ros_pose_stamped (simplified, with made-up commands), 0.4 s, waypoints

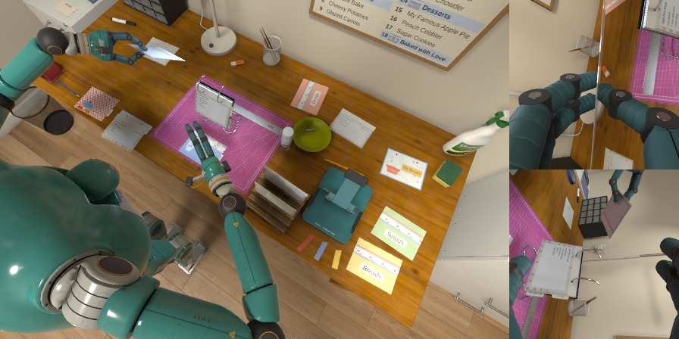R 395 -125 283, 44 88 -15, 17 8 98, 120, tips 0 -69 145, 12 68 146, -12 68 146. L 559 233 312, 74 -52 -44, -58 -15 -80, 0, tips 0 10 145, 12 -3 147, -12 -3 146. Base. Camera 218 -458 948, 28 20 -94, 55 -83 -1
right_pose: {position: {x: 0.3947, y: -0.1247, z: 0.2832}, orientation: {x: 0.219, y: 0.727, z: 0.641, w: 0.113}}
right_gripper: {position: 0.1203}
right_thumb: {thumb_x: 0.0000, thumb_y: -0.0694, thumb_z: 0.1453}
right_index: {index_x: 0.0115, index_y: 0.0682, index_z: 0.1464}
right_middle: {middle_x: -0.0115, middle_y: 0.0678, middle_z: 0.1464}
left_pose: {position: {x: 0.5593, y: 0.2333, z: 0.3125}, orientation: {x: -0.556, y: 0.640, z: -0.514, w: 0.127}}
left_gripper: {position: 0.0000}
left_thumb: {thumb_x: 0.0000, thumb_y: 0.0098, thumb_z: 0.1449}
left_index: {index_x: 0.0115, index_y: -0.0029, index_z: 0.1465}
left_middle: {middle_x: -0.0115, middle_y: -0.0029, middle_z: 0.1460}
base: {forward: 0.0000, left: 0.0000, turn_left: 0.000}

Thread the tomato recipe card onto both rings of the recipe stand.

right_pose: {position: {x: 0.3949, y: -0.1252, z: 0.2830}, orientation: {x: 0.219, y: 0.727, z: 0.641, w: 0.113}}
right_gripper: {position: 0.1204}
right_thumb: {thumb_x: 0.0000, thumb_y: -0.0693, thumb_z: 0.1453}
right_index: {index_x: 0.0115, index_y: 0.0673, index_z: 0.1467}
right_middle: {middle_x: -0.0115, middle_y: 0.0682, middle_z: 0.1463}
left_pose: {position: {x: 0.5956, y: 0.1252, z: 0.3494}, orientation: {x: -0.625, y: 0.692, z: -0.344, w: 0.111}}
left_thumb: {thumb_x: 0.0000, thumb_y: -0.0049, thumb_z: 0.1378}
left_index: {index_x: 0.0115, index_y: 0.0088, index_z: 0.1408}
left_middle: {middle_x: -0.0115, middle_y: 0.0082, middle_z: 0.1406}
